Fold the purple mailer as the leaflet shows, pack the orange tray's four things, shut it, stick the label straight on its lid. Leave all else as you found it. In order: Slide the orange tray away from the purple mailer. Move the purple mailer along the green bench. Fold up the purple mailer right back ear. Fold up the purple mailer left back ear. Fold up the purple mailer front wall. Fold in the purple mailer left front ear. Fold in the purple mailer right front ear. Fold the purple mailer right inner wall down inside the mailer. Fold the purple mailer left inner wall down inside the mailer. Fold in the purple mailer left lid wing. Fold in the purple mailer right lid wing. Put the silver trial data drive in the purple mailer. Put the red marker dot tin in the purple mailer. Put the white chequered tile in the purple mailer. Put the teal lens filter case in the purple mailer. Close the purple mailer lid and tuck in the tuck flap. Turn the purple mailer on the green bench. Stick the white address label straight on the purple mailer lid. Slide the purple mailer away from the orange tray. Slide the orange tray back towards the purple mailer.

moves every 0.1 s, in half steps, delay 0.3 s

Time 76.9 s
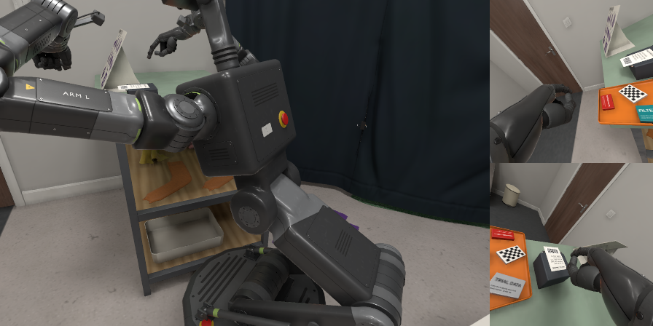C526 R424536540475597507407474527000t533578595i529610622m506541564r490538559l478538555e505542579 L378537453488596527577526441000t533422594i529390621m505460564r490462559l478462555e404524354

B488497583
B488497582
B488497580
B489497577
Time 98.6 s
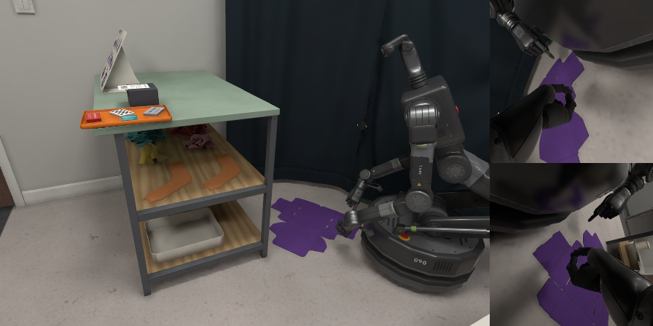C526 R674759631477595523452510413000t533578595i529610622m506541564r490538559l478538555e746658620 L635759561468595506452489413000t533422594i529390621m505460564r490462559l478462555e683659506

hold
hold
hold
hold
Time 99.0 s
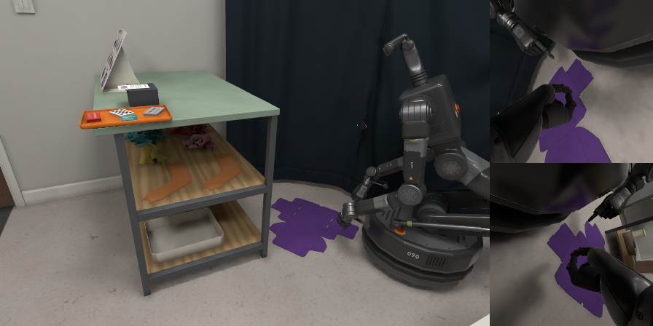C526 R685759641479595525444510418000t533578595i529610622m506541564r490538559l478538555e755658623 L639759574469595509444489418000t533422594i529390621m505460564r490462559l478462555e682659516

R502518496e493502514 L506518501e485502503
R506536494e484504527 L512536504e471504507
R508546495e478506531 L514546503e466506513
R508544495498500501500e471506529 L514544503e467506519
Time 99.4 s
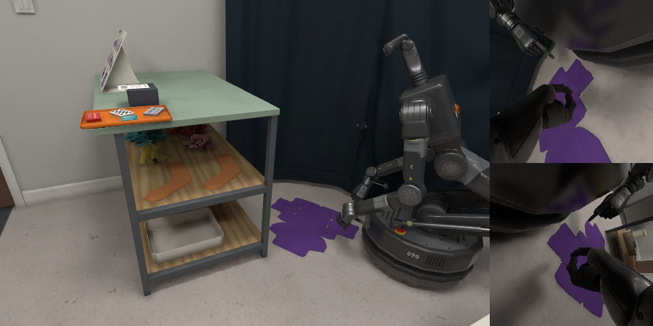C526 R684759641480595526444510418000t533578595i529610622m506541564r490538559l478538555e755658623 L639759574469595509444489418000t533422594i529390621m505460564r490462559l478462555e682659515

R508544495 L513544501502500499500
R506542494 L511542502
R503534493 L509532503
R499524496 L506524506
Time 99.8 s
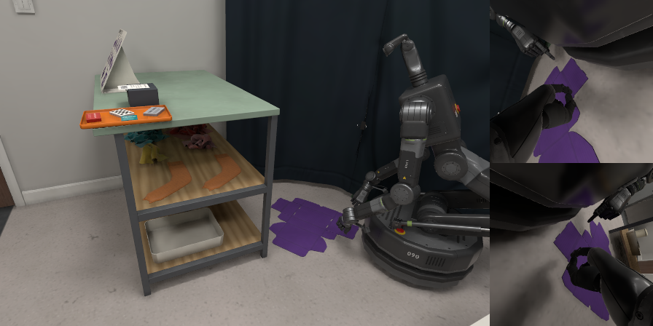C526 R686768640480595525444510417000t533578595i529610622m506541564r490538559l478538555e750659629 L642768574469595509444489418000t533422594i529390621m505460564r490462559l478462555e675660518

R497518495 L503520505
R497516495 L503516505
R498512497 L504512502
R499508498 L504508502
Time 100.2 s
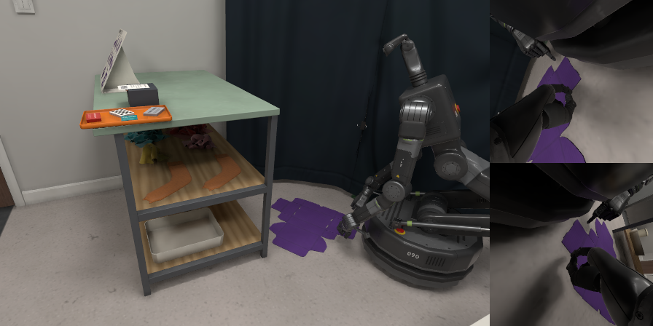C526 R686776638479595525444509417000t533578595i529610622m506541564r490538559l478538555e739661631 L644776575469595510444490418000t533422594i529390621m505460564r490462559l478462555e670661528

R499506498 L499506503
R499506498 L500506500
R499504498
hold
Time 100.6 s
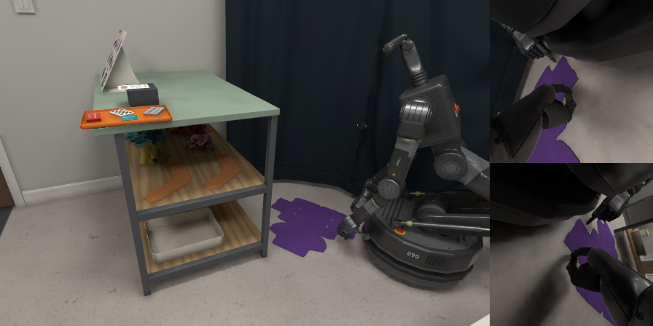C526 R686779638479595525444509417000t533578595i529610622m506541564r490538559l478538555e735661631 L644779576469595510444490418000t533422594i529390621m505460564r490462559l478462555e668661531

hold
hold
R499498498 L502500503
R497500495 L504502507
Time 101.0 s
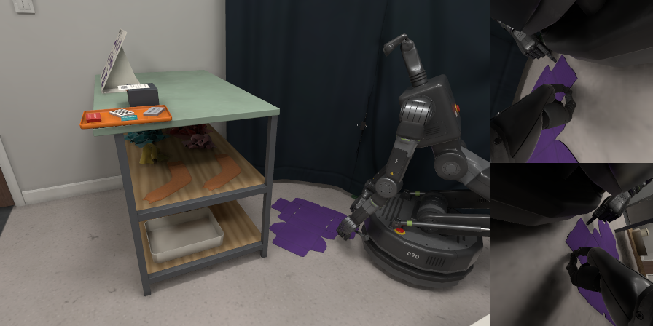C526 R686780637479595525444509417000t533578595i529610622m506541564r490538559l478538555e732661632 L644780576470595509444490418000t533422594i529390621m505460564r490462559l478462555e666661534

R495500492 L507500510
R493500490 L507500510
R492500488 L508500512
R491500489i501504498 L507498510
R493498493 L507500510i500497499
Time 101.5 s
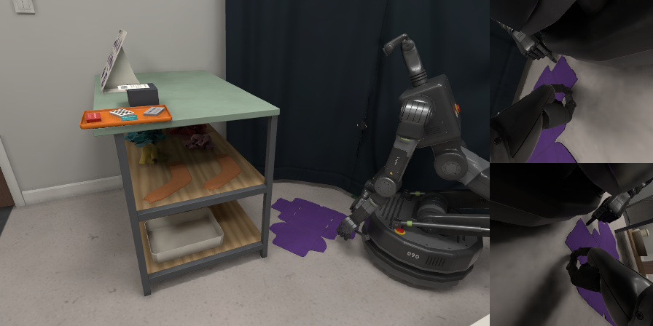C526 R685780637479595524445509417000t533578595i528608622m506541564r490538559l478538555e731660632 L645780577470595510444491418000t533422594i529391622m505460564r490462559l478462555e666661535

R492500491i501503499 L505500511
Ri500505499 L504500509
Li501493498
hold
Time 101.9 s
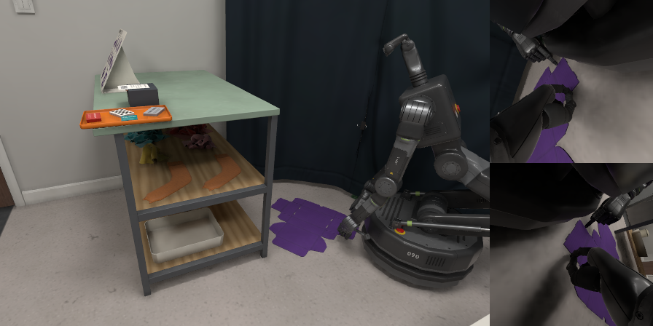C526 R684780635479595524445509417000t533578595i529607622m506541564r490538559l478538555e731661631 L646780578470595510444491418000t533422594i528395623m505460564r490462559l478462555e666661535

Li501491497
Ri501508497 Li501490497
Li501489496
R496500498i501509497 Li501488496
R496496498i501510496 L502498506i501488496
R495492496501502502500i501511496 L502492506501498502500i501487495
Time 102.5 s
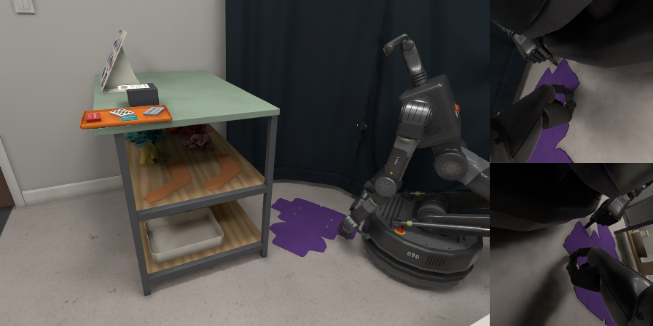C526 R684780634479595523445508417000t533578595i528604623m506541564r490538559l478538555e730661631 L647780579471595510444491418000t533422594i528397623m505460564r490462559l478462555e666661536

R495486496499502503500 L502486506504498499500i501486495
R498482497495500503500i500512495 L503480505506500498500
R498480494493500504500i500512495 L503478505506500498500i501485494
R498478494493500504500i501513495 L506478506507500496500i501485493
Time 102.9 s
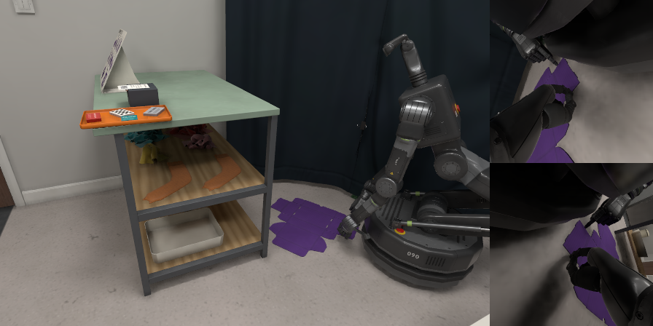C526 R684780635479595524445509417000t533578595i529605623m506541564r490538559l478538555e732661631 L646780579470595510444491418000t533422594i528395623m505460564r490462559l478462555e667661534

R497478492493500504500i501515494 L506478506507500496500i501484492
R498480494493500504500 L506480506507500496500i501486493
R497486492i501516493 L507486507i501485493
R496492491 Li501484493
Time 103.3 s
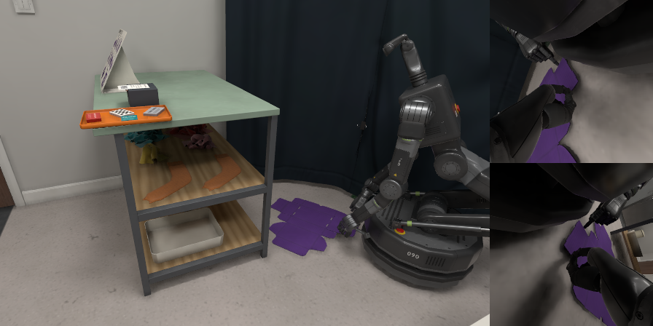C526 R684776635477595521444505417000t533578595i528604623m506541564r490538559l478538555e738661630 L646776579471595513444495417000t533422594i529393623m505460564r490462559l478462555e670661529

Ri502517492
Ri502518492 Li501484492
Ri502519491
Ri502519491
